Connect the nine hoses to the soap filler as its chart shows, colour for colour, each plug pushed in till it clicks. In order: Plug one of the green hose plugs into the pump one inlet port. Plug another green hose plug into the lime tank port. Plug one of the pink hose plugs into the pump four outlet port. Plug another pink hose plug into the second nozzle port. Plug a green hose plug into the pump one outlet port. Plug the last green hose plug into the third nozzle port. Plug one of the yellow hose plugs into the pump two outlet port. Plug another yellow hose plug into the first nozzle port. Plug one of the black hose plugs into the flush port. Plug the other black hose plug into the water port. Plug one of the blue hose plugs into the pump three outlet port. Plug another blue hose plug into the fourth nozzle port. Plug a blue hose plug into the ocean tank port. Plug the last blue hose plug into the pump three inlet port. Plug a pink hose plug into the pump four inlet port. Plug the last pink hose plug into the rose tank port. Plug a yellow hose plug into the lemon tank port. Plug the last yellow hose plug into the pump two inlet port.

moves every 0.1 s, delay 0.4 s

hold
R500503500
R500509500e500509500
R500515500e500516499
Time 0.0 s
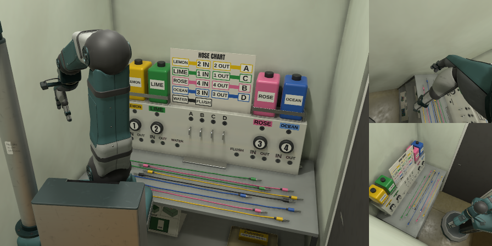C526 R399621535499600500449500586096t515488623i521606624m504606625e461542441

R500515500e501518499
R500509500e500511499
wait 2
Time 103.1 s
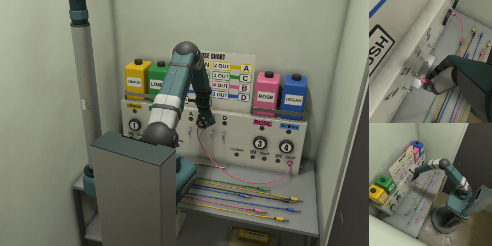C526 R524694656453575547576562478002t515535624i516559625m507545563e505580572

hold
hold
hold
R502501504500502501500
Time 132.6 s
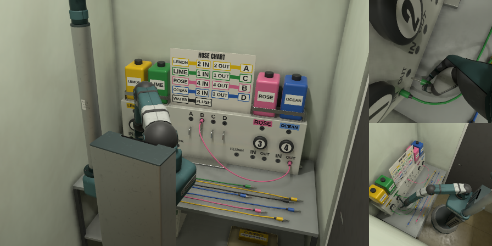C526 R439739681444550566556581486005t515531625i516556626m506546563e464625590

R500500499500500500500
hold
hold
hold
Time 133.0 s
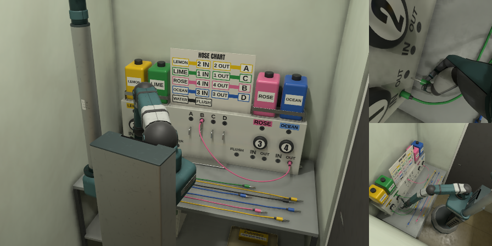C526 R439741680446544572551585487005t516531625i516556626m506546563e464626590

hold
hold
hold
hold
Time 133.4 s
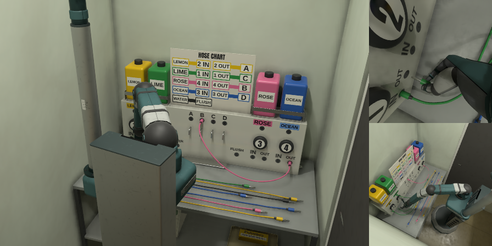C526 R439741680446544572551585487005t516531625i516556626m506546563e463626590

hold
R504497504496497497500
R507494508492494494500
R507495508493495495500t501515496i502485495
R504498505t501514496i502487495
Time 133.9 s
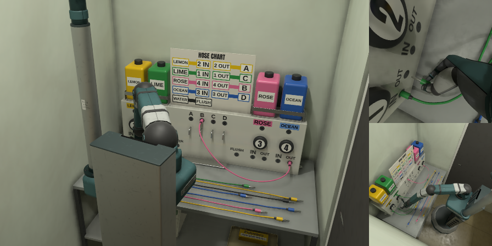C526 R439741680446544572551585487005t517531625i516556626m506546563e463626590

R501500503
R500499503
R501499504
R502499504
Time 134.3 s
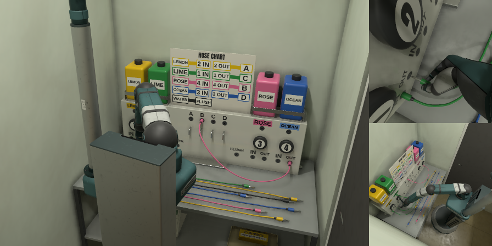C526 R441740682445553565557580484005t516531625i516556626m506545563e465627590

R502499503
R503497503
hold
hold
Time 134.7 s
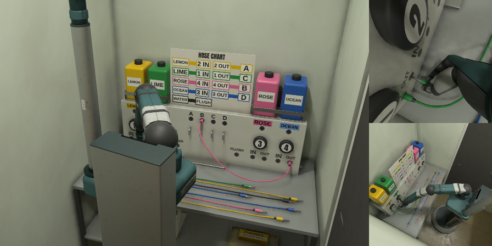C526 R441739684445553565557580483005t516531625i516556626m506546563e465628590

hold
hold
hold
hold
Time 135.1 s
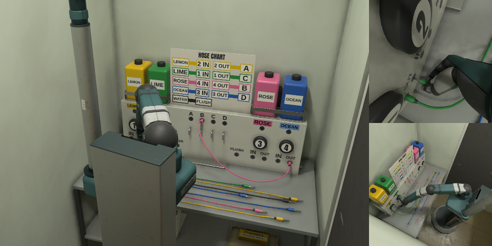C526 R442739685445553565558580483005t516531625i516556626m506546563e466628590

hold
R500499501
R501498501t501517495i503483494
R501498501t501518494i503483493
R501498502
R501499504500501500500i503482493
R502499504t501519494i504480492
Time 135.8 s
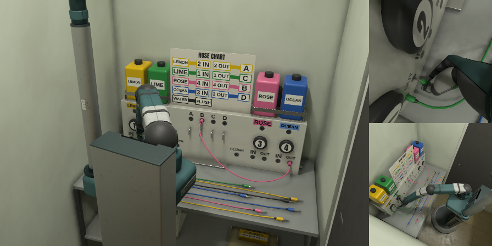C526 R442739685445553565558580483005t516531625i516556626m506545563e466628590

R501499503t502522492i505477490
Rt502525490i505474487
R500499502501500500500t503528489i506471485
R501499502t504531487i507468483
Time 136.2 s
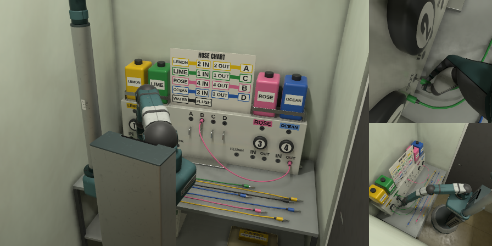C526 R442738686446553565557580483004t516532625i516556626m506545563e466629590

Rt504534484i507465480
hold
R501498504
R501498505i507466481
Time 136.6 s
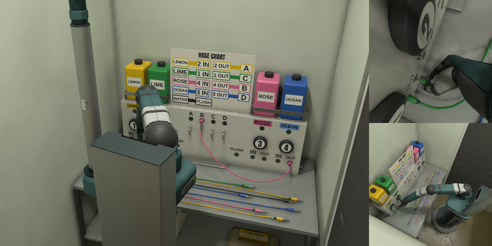C526 R442738686446553565557580483004t516532625i516556626m506545563e466629590

R501498505
R501498505
hold
hold
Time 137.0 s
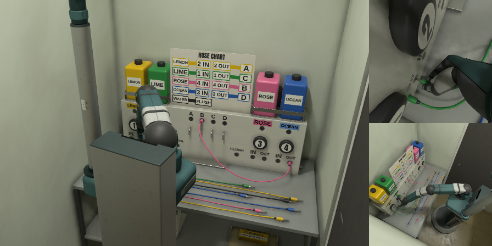C526 R443738686446553565557580483003t515533624i516556626m506545563e466629591

hold
hold
R500498501t503525490i505473487
R500498500t501509498i502490497
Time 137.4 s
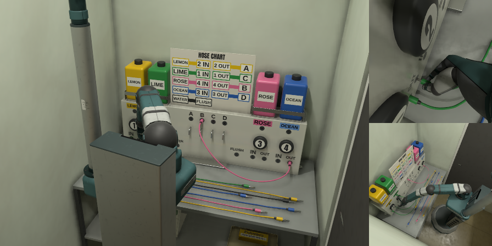C526 R443738687446553565557580483003t515533624i516556626m506545563e466630591

Rt500499500i500501500
R500498499501501501500t499497500i499503500
R499500498504504503500t500495499i499504499
R497503496507507506500t500493500i499507499m500498504
R496504495509509508500t500497500i500507498m500499504
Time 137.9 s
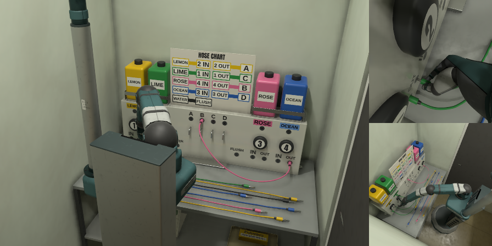C526 R443738687446553565557580483005t516532625i516558626m506546563e466629591

R496504495509509508500m500500506
R498502497506506506500t500502500i500501500m500500503
Ri500499501m500498505
Ri500498501m500499505
